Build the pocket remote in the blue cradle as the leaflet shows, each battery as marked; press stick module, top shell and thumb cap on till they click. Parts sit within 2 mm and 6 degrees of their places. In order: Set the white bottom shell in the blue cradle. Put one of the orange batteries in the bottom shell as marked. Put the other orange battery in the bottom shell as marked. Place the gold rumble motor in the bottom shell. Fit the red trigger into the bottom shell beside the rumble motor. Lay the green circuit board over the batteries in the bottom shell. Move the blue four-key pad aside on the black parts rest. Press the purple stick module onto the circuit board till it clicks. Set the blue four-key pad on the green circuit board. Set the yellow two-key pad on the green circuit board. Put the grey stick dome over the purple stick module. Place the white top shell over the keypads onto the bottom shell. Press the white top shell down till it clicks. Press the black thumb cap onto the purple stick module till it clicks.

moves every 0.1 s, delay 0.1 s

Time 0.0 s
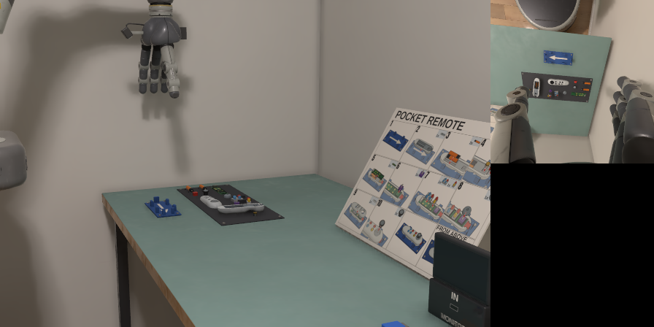C511 R451525646500600500459500591152t500408676i530590678m500590678r470590678e399429566

hold
Ri500503499r500503499
Ri500513494r500513494
Ri500520490r500520490
Ri500528483r500528483
Ri500522485r500522485
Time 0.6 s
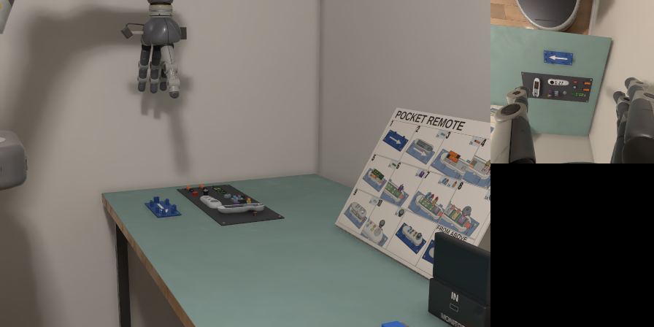C511 R451525646500600500459500591152t500408676i530610668m500590678r470610668e399429566

Ri500512491r500512491
Ri500506495r500506495
Ri500503497r500503497
Rt500501500m500499500
R507500495500501500500t500509500i500502498m500491500r500502498
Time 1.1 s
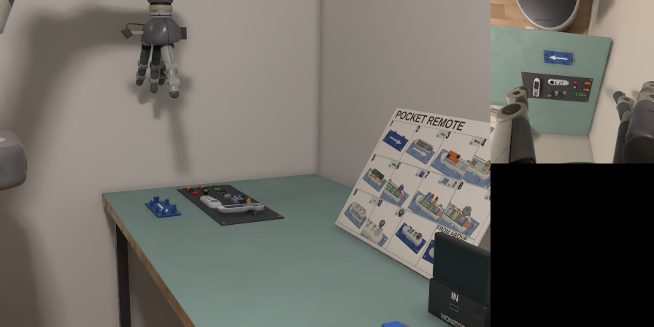C511 R451525645500600500459500591152t500408676i530622660m500589678r470622660e399429566

R519501489501502501500t500512500m500488500
R533504481503503501500t500511499m500489499
R544508473503505501500t500509499m500490499
R549512470503505501500t500507500m500489500
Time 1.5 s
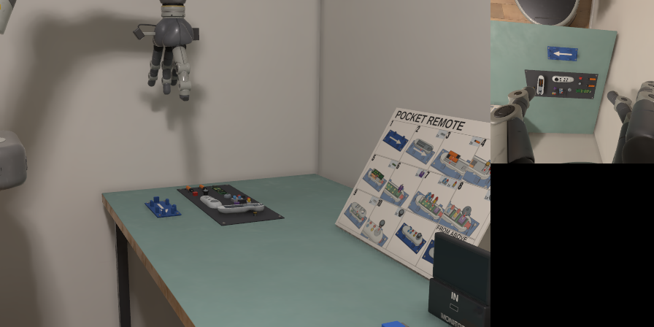C511 R467528636499600503465496593129t500422676i530622660m500574678r470622660e403430564

R550516470504505501500t500507500m500488500
R548522471504505501500t500507500m500488500
R546528472503505501500t500507500m500488500
R542535475503505500500t500507500m500488500
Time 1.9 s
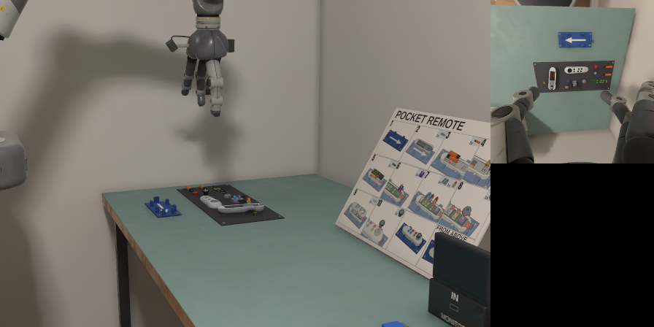C511 R486537625497600508471491595109t500429676i530622660m500561678r470622660e415435562

R536542478503504500500t500508499m500488500
R527549482502503500500t500509499m500488498
R521554487502503499500t500509500m500488493
R514558493t500510500m500488487
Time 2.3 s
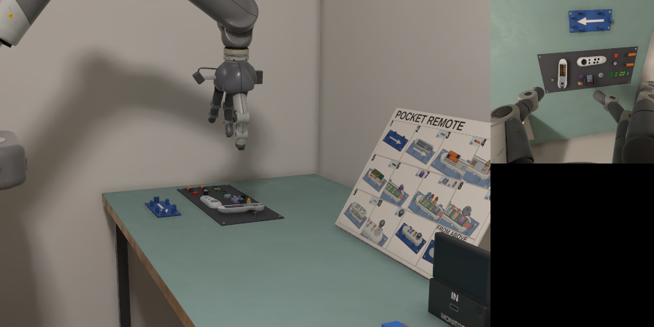C511 R499558617496599512476488596085t500438676i530622660m500545676r470622660e428443562

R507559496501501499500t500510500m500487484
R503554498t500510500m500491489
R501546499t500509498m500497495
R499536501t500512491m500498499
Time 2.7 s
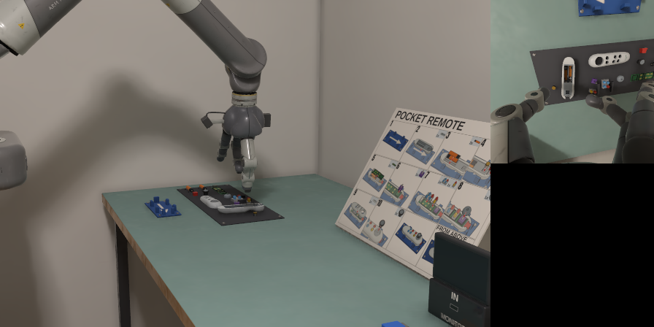C511 R501581615497599512477487597061t500448676i530622660m500532660r470622660e438453564

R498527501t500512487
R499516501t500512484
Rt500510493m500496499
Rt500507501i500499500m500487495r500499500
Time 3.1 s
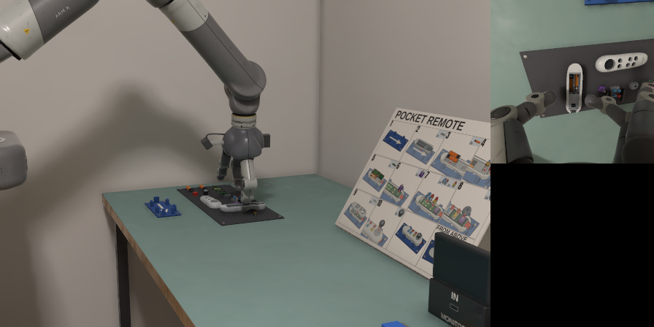C511 R501589616497599513477487596042t500465660i530622660m500530660r470622660e441457565

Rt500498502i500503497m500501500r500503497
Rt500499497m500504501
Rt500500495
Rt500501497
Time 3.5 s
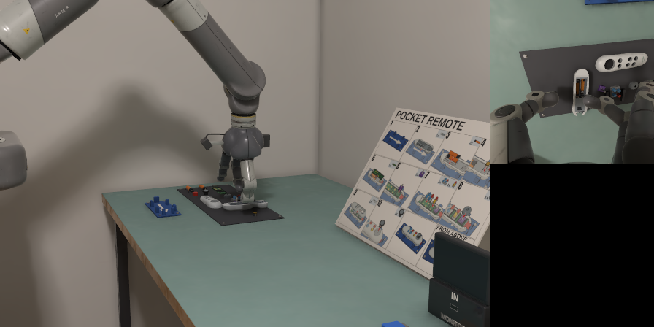C511 R501589616497599513477487596042t500465659i530621661m500530660r470621661e440457565

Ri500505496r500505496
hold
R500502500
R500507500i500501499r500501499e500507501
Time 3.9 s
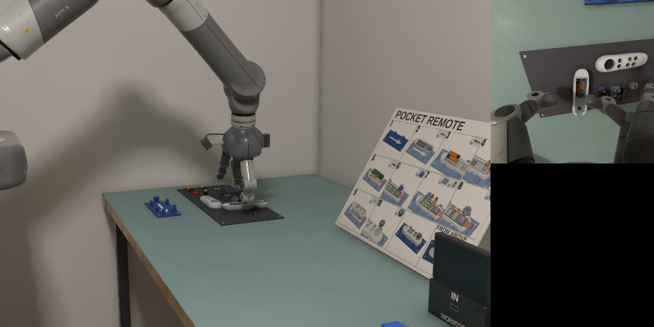C511 R501589616497599513477487596042t500466658i530625657m500531660r470625657e441457565

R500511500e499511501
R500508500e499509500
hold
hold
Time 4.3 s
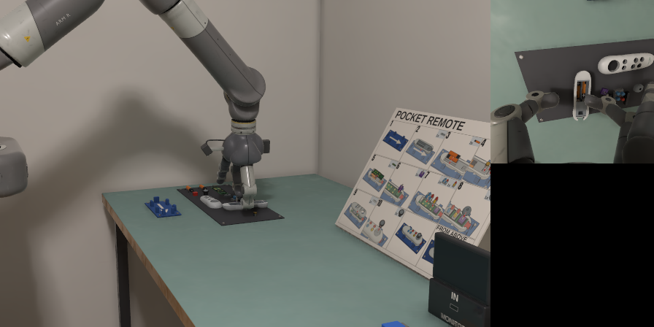C511 R501593616497599513477487596042t500466658i530625657m500531660r470625657e440460565

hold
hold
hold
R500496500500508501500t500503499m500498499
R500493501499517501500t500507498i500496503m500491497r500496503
